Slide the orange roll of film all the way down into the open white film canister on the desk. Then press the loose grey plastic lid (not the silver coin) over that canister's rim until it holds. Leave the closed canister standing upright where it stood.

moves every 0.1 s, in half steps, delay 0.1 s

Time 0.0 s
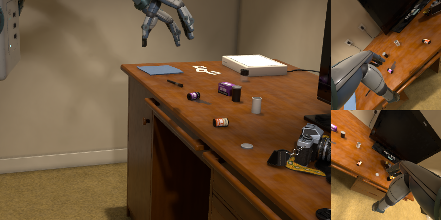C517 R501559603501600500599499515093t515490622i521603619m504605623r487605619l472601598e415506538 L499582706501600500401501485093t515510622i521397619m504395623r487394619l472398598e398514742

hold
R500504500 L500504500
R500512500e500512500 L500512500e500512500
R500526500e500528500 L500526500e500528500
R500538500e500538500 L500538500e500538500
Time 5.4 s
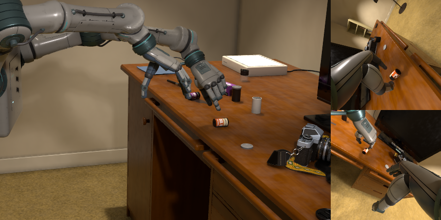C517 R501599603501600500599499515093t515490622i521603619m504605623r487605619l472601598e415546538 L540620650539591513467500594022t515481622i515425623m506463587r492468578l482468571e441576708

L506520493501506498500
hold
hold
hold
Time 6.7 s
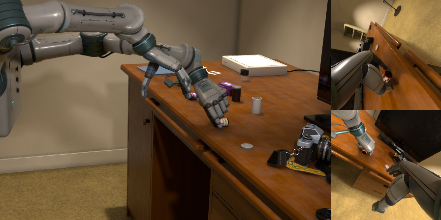C517 R501599603501600500599499515093t515490622i521603619m504605623r487605619l472601598e415546538 L542631648540591512471500596022t515481622i515425623m506463587r492468578l482468571e443582707

Lt500495500
Lt500495500i500503500
Lt500496500
Lt500496500
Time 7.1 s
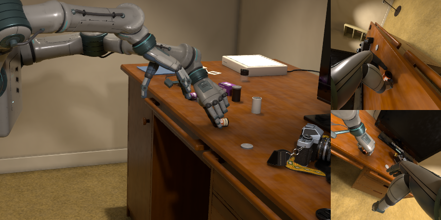C517 R501599603501600500599499515093t515490622i521603619m504605623r487605619l472601598e415546538 L542631648540591512471500596014t515474622i515428623m506463587r492468578l482468571e443582707

Lt500496500i500502500
Lt500495500
Lt500495500i500502500
Lt500495500
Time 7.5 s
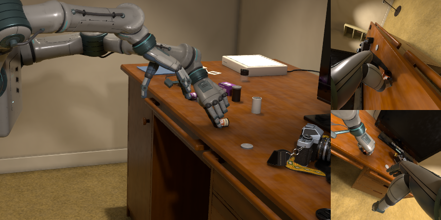C517 R501599603501600500599499515093t515490622i521603619m504605623r487605619l472601598e415546538 L542631648540591512471500596009t515470622i515430623m506463587r492468578l482468571e443582707

Lt500495500i500502500
Lt500497499i500501500m500501499l501500500
L500498500500498500500t501496498i501504500m500502496r500501496l501500497
L499486502492492500500l502501496
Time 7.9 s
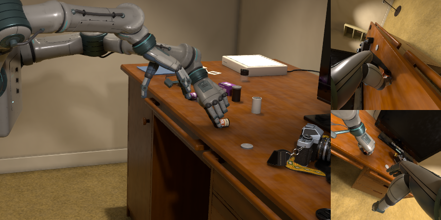C517 R501599603501600500599499515093t515490622i521603619m504605623r487605619l472601598e415546538 L542631648540591512471500596006t515467623i515430623m506463587r492468578l482468571e443582707

L501468502482484499500t501495498i501506499m500502496r500501496
L503448505472476497500t500494499i500507499m500502496r500501496l501501496
L506434510466470497500m500502496r500501496l501500497
L515434523461468498500i500505499m500501496r500501496
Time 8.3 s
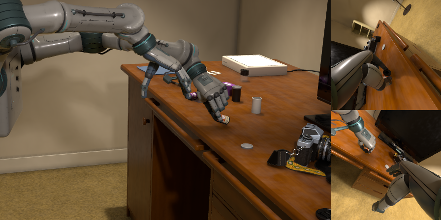C517 R502599603501600500599499515093t515490622i521603619m504605623r487605619l472601598e415546538 L542623648541591504457515589003t515467622i515432623m507466581r492470573l483469565e440577713

L525444532461466498500
L523468531461466498500t501494498m500500498r500500497l501500499
L517484523459466497500
L512496518462466496500r499500499
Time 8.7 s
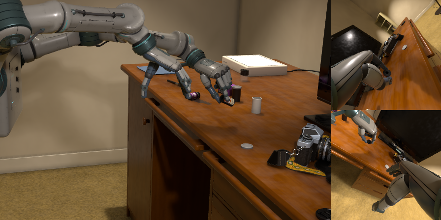C517 R502599603501600500599499515093t515490622i521603619m504605623r487605619l472601598e415546538 L546613653543589487438539568003t515467622i515432623m507467578r492470570l483469563e436574719

L512498516462466496500i500504500
L517498521461466498500
L525496530461466498500
L529492537462464496500i501506499m500500501r500500499
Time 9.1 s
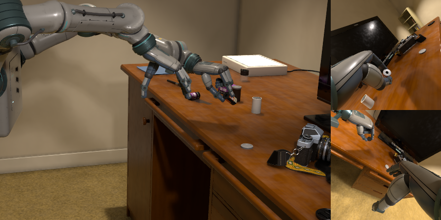C517 R501599603501600500599499515093t515490622i521603619m504605623r487605619l472601598e415546538 L549612656548584475426555540003t515466622i515431623m507467578r492470570l483469563e434565716

L530490541462464496500
L530492541462464496500m500500499
L529494539462464496500t500494498m500500499r500500498
L528496534464464496500
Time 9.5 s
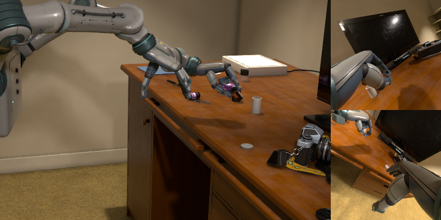C517 R501599603501600500599499515093t515490622i521603619m504605623r487605619l472601598e415546538 L556610665559572464422563497003t515467622i515432623m507467578r492470570l483469563e435556701

L529496533461466498500
L529498531461466498500
L529500531461464498500
L527498530463464498500
